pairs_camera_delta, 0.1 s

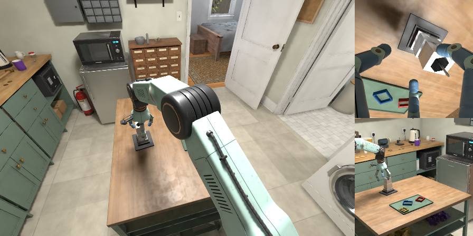R -186 55 790, -11 67 73, -26 -73 63, 77, tips 0 -47 146, 40 23 147, -41 23 147. Base. Head -15 41. Camera 718, 0 -75 -66

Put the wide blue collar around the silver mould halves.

position x=+37 y=+15 z=-15 rotation rx=-1.0 ry=+5.5 rz=+3.5 grip=+1 thumb thumb_x=+0 thumb_y=+0 thumb_z=+0 index index_x=+1 index_y=+0 index_z=+0 middle middle_x=-1 middle_y=+0 middle_z=+0 | base forward=+0 left=+0 turn_left=+0.0
